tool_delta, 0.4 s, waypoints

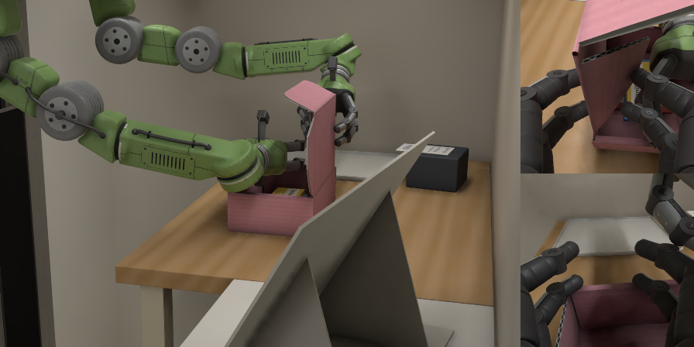R 42 365 1574, 33 12 94, 94 -1 -33, 50, tips 18 -33 146, 18 33 146, -18 33 147, -18 -33 147. L 130 318 1526, -17 53 -83, -98 0 20, 35, tips 18 28 146, 18 -23 145, -18 -23 145, -18 22 145. Base. Camera 464, 0 25 97, 100 0 0

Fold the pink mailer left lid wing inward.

R492499501500499500500t500500500i500500500m500502500r500501500 L505493509500500500484t500492498i500509499m500510498r500491499 B500500500
